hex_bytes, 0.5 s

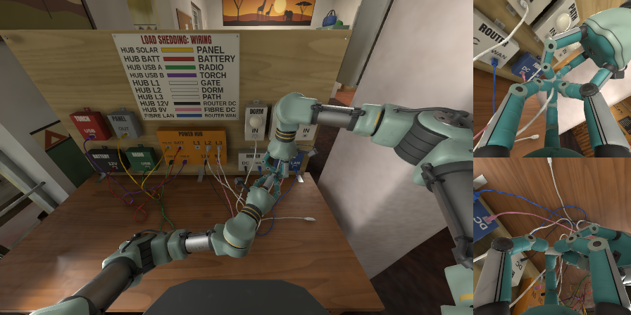R 149 387 431, 1 100 3, -80 2 -60, 12, tips 0 -16 132, 10 6 132, -14 5 131. L 129 385 409, 54 -11 84, 9 -98 -18, 1, tips 0 10 144, 7 -4 143, -7 -4 144. Base. Head 0 36. Camera 607, 0 59 81, 100 0 0

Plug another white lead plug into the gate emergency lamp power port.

800800800800800800DD880078D82986881482175C85A861800800800800800800FFF800800800800800800800800800800800800800800
